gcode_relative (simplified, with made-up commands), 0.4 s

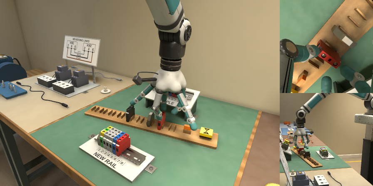R 676 -200 917, 1 5 -100, 91 -41 -1, 46, tips 0 -31 146, 108 -34 134, 18 25 147, -18 25 146, -112 -37 129. Camera 144 -244 1220, 89 21 -41, 23 -97 -1

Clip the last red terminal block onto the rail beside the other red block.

G91 G1 X-0.2 Y-0.1 Z-7.2 A0.0 B0.0 C0.0 S45.8
M100 (middle) -0.8 -1.0 0.0
